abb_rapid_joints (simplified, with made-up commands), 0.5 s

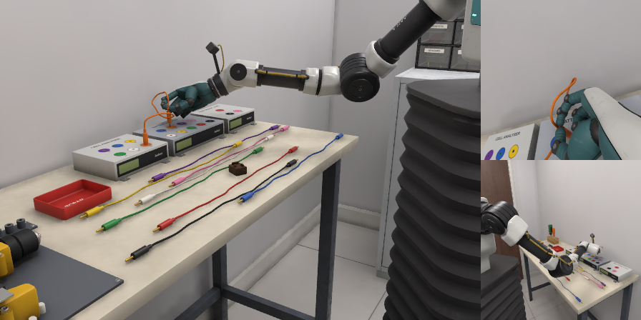R joints 26 31 69 41 -34 64, 652 -451 89, 68 57 -46, 58 -80 -13, 0, tips 17 37 106, 23 52 108, 7 45 63, -10 43 56, -22 42 51. Torso joints 362. Base. Camera 599 807 390, -11 -94 -33, -99 12 -1
MoveAbsJ [26.3,30.6,69.5,41.2,-34.0,63.9], v10, fine, tool0;
g_MoveTo 0.0;
Set_thumb [17.3,36.9,105.9];
Set_index [22.6,52.2,108.2];
Set_middle [6.6,44.6,63.4];
Set_ring [-10.2,42.7,56.4];
Set_little [-22.0,41.8,51.1];
Set_torso [362.1];
Set_base [0.0,0.0,0.0];

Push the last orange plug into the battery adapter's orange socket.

MoveAbsJ [26.1,31.2,69.7,41.7,-34.4,63.9], v10, fine, tool0;
g_MoveTo 0.3;
Set_thumb [18.5,44.8,101.8];
Set_index [20.9,44.8,103.3];
Set_middle [6.5,44.4,63.6];
Set_ring [-10.4,42.9,56.2];
Set_little [-21.6,41.8,51.0];
